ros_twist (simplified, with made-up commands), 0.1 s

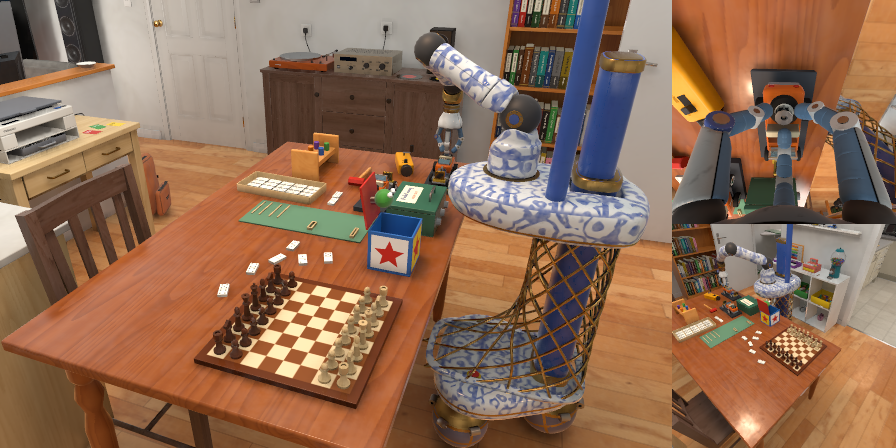R 299 -395 107, -1 -1 -100, -88 47 1, 30, tips 0 -23 147, 20 11 147, -20 12 147. Base. Camera 59 1514 760, 30 -84 -46, -94 -34 0

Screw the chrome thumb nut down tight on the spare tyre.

twist: {linear: {x: 0.002, y: 0.003, z: 0.001}, angular: {x: 0.00, y: 0.03, z: 2.13}}
gripper: {position: 0.030}
thumb: {thumb_x: 0.000, thumb_y: 0.000, thumb_z: 0.000}
index: {index_x: 0.000, index_y: 0.000, index_z: 0.000}
middle: {middle_x: 0.000, middle_y: 0.000, middle_z: 0.000}
cmd_vel: {linear: {x: 0.000, y: 0.000}, angular: {z: 0.00}}
